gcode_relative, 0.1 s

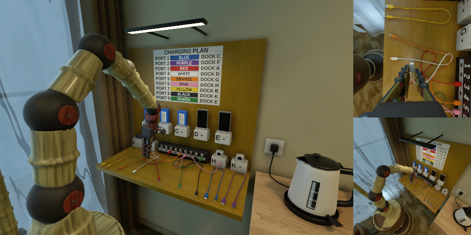R 564 87 93, 0 18 -98, 100 5 1, 15. Base. Camera -181 -457 552, 87 42 -26, 43 -90 0

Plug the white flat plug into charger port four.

G91 G1 X5.4 Y-6.1 Z1.3 A0.1 B0.0 C-6.7 S0.1
